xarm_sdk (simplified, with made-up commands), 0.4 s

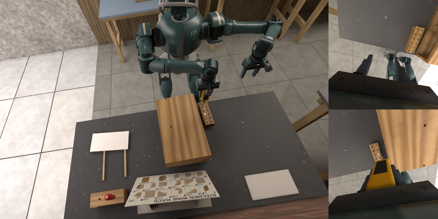R 461 61 315, 1 0 -100, -1 -100 0, 42. L 377 332 314, 1 -2 -100, 1 -100 2, 58. Base. Camera 955 -166 1105, -49 -1 -87, 13 99 -8
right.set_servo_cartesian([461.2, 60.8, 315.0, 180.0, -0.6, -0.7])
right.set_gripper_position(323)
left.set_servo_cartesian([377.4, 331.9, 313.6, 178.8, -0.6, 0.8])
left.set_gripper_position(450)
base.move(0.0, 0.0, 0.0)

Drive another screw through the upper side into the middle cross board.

right.set_servo_cartesian([448.8, 94.5, 237.1, 180.1, -0.7, -0.6])
right.set_gripper_position(249)
left.set_servo_cartesian([377.2, 331.9, 313.7, 178.8, -0.7, 0.8])
